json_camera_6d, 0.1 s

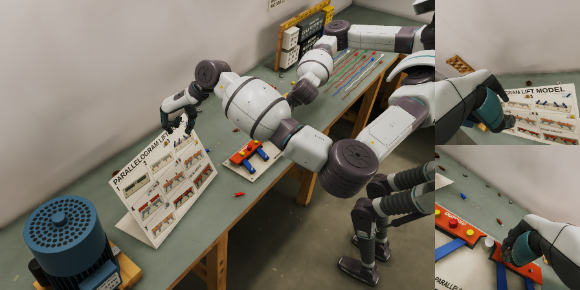R 250 -88 1604, 0 75 66, -76 -43 49, 0, tips 22 49 153, 34 66 155, 9 69 155. L -129 -52 1168, 0 74 67, 100 0 1, 22, tips 21 -29 153, 22 -87 155, 9 -54 93. Base. Camera 1085, 0 -74 -67
{"right": {"position": [0.250, -0.088, 1.604], "rotation": [-0.653, 0.502, -0.567, -0.757, -0.432, 0.490], "gripper": 0.000, "thumb": [0.022, 0.049, 0.153], "index": [0.034, 0.066, 0.155], "middle": [0.009, 0.069, 0.155]}, "left": {"position": [-0.129, -0.052, 1.168], "rotation": [-0.004, -0.669, 0.743, 1.000, 0.000, 0.006], "gripper": 0.022, "thumb": [0.021, -0.029, 0.153], "index": [0.022, -0.087, 0.155], "middle": [0.009, -0.054, 0.093]}, "base": [0.000, 0.000, 0.000]}

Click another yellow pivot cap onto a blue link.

{"right": {"position": [0.250, -0.086, 1.606], "rotation": [-0.653, 0.502, -0.567, -0.757, -0.432, 0.490], "gripper": 0.000, "thumb": [0.023, 0.066, 0.147], "index": [0.032, 0.059, 0.151], "middle": [0.008, 0.059, 0.151]}, "left": {"position": [-0.129, -0.052, 1.168], "rotation": [-0.004, -0.669, 0.743, 1.000, 0.000, 0.006], "gripper": 0.022, "thumb": [0.021, -0.028, 0.153], "index": [0.022, -0.087, 0.155], "middle": [0.009, -0.054, 0.093]}, "base": [0.000, 0.000, 0.000]}
